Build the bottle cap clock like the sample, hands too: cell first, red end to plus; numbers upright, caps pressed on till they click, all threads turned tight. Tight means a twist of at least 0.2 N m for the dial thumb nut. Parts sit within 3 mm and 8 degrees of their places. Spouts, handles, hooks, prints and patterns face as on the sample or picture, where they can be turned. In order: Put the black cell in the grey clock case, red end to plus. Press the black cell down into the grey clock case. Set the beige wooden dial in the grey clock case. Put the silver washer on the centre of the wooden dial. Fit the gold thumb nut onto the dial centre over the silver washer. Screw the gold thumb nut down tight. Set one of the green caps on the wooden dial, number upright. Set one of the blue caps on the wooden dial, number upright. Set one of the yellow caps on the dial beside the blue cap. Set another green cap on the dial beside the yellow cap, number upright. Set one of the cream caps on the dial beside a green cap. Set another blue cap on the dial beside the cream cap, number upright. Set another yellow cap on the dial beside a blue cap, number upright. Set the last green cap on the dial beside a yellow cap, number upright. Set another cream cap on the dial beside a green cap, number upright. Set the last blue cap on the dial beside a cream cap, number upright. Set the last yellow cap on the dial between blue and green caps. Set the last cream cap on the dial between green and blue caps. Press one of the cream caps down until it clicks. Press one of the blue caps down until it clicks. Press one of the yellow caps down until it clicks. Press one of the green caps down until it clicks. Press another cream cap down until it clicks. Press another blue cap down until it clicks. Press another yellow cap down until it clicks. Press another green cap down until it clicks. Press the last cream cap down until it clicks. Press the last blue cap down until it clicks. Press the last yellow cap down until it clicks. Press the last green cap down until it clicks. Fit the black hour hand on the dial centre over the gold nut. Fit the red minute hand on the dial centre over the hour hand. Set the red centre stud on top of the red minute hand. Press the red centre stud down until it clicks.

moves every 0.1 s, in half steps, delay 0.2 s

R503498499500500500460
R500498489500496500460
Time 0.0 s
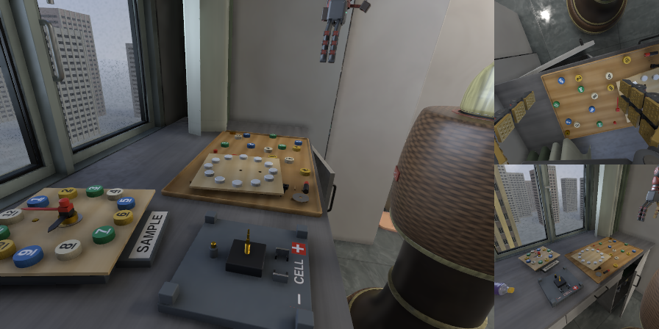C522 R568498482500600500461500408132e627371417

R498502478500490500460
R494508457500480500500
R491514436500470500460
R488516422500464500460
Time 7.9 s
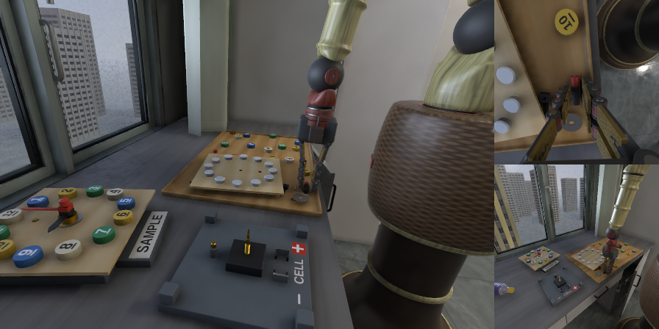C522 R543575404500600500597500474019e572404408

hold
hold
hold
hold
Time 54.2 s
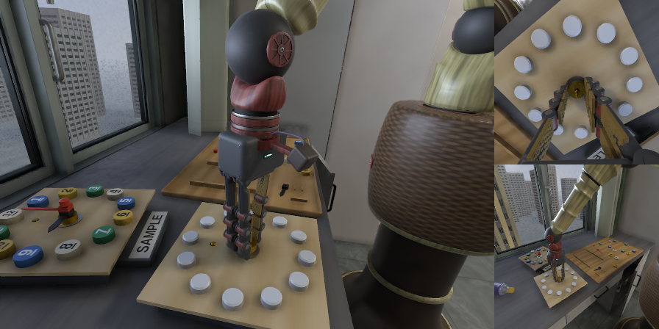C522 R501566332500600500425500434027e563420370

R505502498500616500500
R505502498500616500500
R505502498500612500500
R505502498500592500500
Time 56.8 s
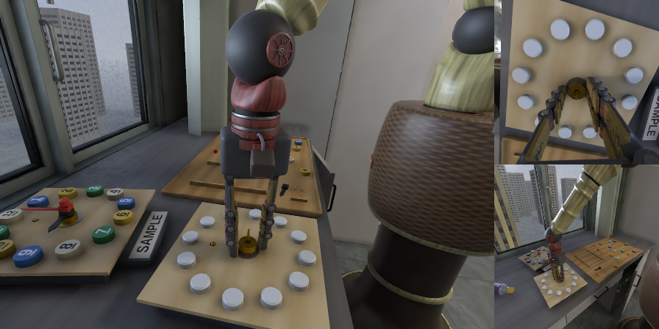C522 R501566332500600500402500479035e563420371

R502496501500390500500
R502496501500388500500
R502496501500388500500
R502496501498390499500
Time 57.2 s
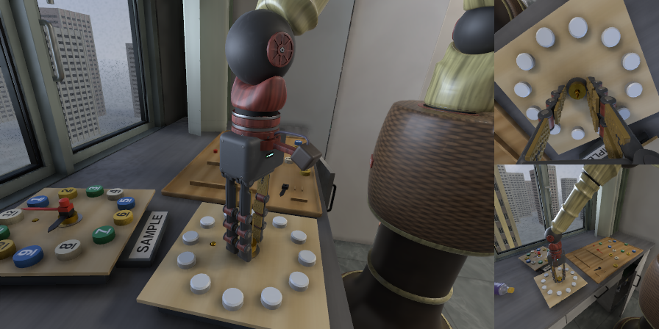C522 R501566332500600500446501416035e563420371

R502496501498390499500
R501496503500390500500
R502496501499390502500
R502496501499390502500
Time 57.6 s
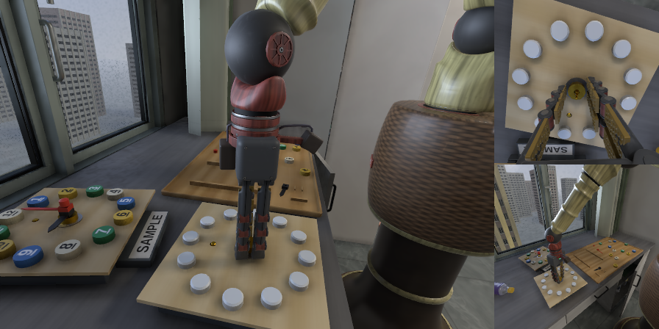C522 R501566332501600500522500402035e563420371

R504496501500390500500
R504496501500390500500
R502496501500390500500
R502496501500388500500
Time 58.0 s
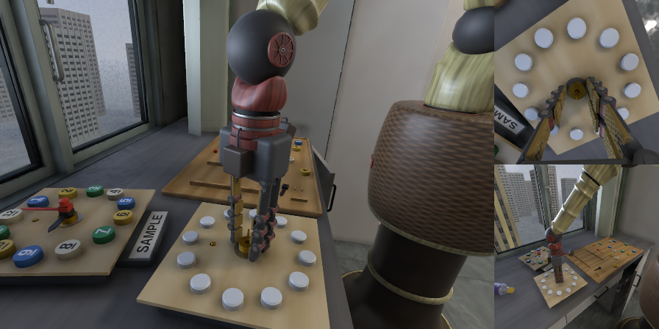C522 R501566332500600500584500446035e564420371

R502496501500388500500
R502496501500390500500
R502496501500390500500
R503496499500390500500
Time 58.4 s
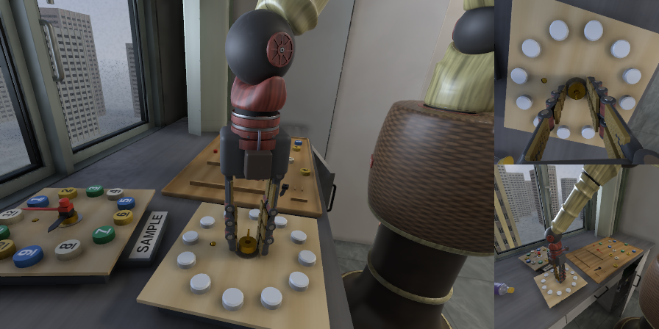C522 R501566332500600500598500522035e563420371

R504496500498390499500
R504496501498390499500
R503496503499390502500
R502496501499394502500
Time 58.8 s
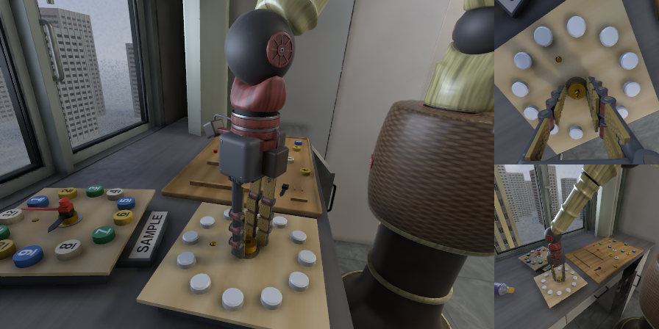C522 R501566332500600500554500584035e563420370

R503496499500412500500
R502496501500436500500
R504496501500466500500
hold
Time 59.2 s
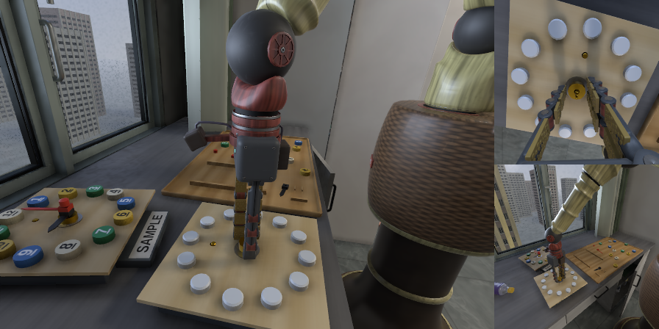C522 R501566332500600500484500599035e563420370

hold
R502496501500500500465
hold
hold
hold
